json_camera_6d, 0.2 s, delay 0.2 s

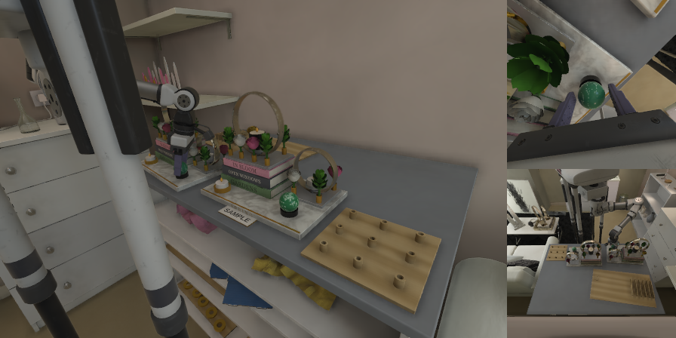R -241 -5 826, -20 90 39, 0 40 -92, 60. Base. Camera 351, -7 -92 -39
{"arm": {"position": [-0.241, -0.005, 0.826], "rotation": [0.981, 0.181, 0.074, -0.004, 0.397, -0.918], "gripper": 0.060}, "base": [0.000, 0.000, 0.000]}

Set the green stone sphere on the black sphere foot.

{"arm": {"position": [-0.237, -0.025, 0.817], "rotation": [0.981, 0.180, 0.074, -0.003, 0.397, -0.918], "gripper": 0.060}, "base": [0.000, 0.000, 0.000]}
